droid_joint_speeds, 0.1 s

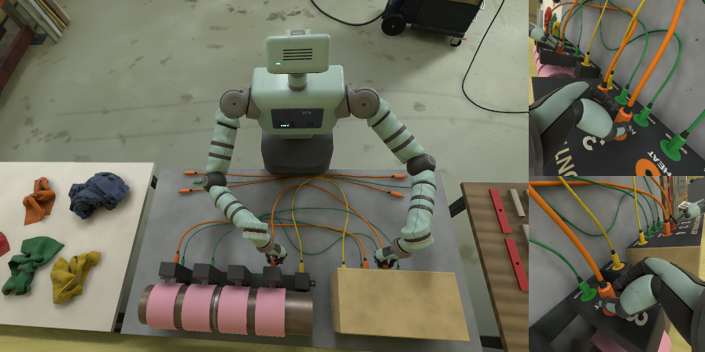R joints 58 27 -35 82 83 -93 -29, 583 -76 974, 45 -23 -86, -2 96 -26, 8, tips 19 24 104, 15 51 106, 5 38 53. L joints 47 52 -25 80 104 -93 -53, 577 314 972, 41 24 -88, 1 96 27, 6, tips 15 -27 104, 15 -54 105, 6 -38 52. Torso joints 294. Base. Camera 768 2 2059, -44 -11 -89, -6 99 -9

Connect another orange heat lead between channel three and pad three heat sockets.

[-0.02, 0.21, 0.02, 0.40, 0.19, -0.23, 0.35, 0.89, -0.002, -0.009, 0.001, 0.001, 0.015, -0.001, 0.000, 0.000, 0.000, -0.07, 0.19, 0.06, 0.30, 0.12, -0.04, 0.16, 0.91, -0.002, 0.010, 0.001, 0.000, 0.000, 0.000, 0.000, 0.000, 0.000, 0.001, 0.000, 0.000, 0.00]
